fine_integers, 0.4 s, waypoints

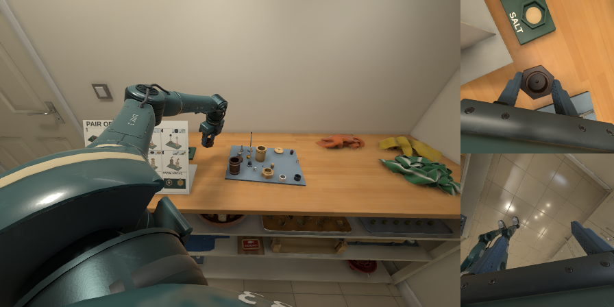R 390 -546 1253, 0 0 -100, 0 -100 0, 110. L 476 633 1005, -6 34 -94, 99 16 0, 49. Base. Head 47 37. Camera 88 64 1439, 55 58 -60, 73 -68 0
38955,-54563,125349,31416,-2,1,11000,47587,63317,100493,-18445,-21731,-3301,4893,0,0,0,8186,6450

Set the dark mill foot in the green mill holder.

38987,-54565,125355,31416,0,-1,11000,44877,63184,103528,-12995,-24974,-2354,4100,9,28,1,8173,6446
